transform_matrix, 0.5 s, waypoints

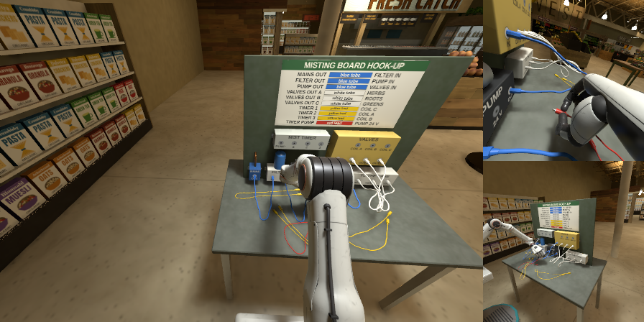R 697 -251 858, 28 -35 -89, -40 -89 22, 0, tips 24 52 155, 27 77 157, 9 65 89, -14 62 79, -31 60 71. Base. Camera 30 160 1584, 80 3 -59, 4 -100 0
matrix: 0.872 -0.399 0.284 0.697 -0.295 -0.891 -0.346 -0.251 0.391 0.218 -0.894 0.858; gripper: 0.000; thumb: 0.024 0.052 0.155; index: 0.027 0.077 0.157; middle: 0.009 0.065 0.089; ring: -0.014 0.062 0.079; little: -0.031 0.060 0.071
base: 0.000 0.000 0.000

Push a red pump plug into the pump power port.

matrix: 0.940 -0.034 0.340 0.776 0.057 -0.965 -0.255 -0.255 0.337 0.259 -0.905 0.860; thumb: 0.028 0.076 0.141; index: 0.030 0.055 0.142; ring: -0.015 0.062 0.078; little: -0.031 0.060 0.072
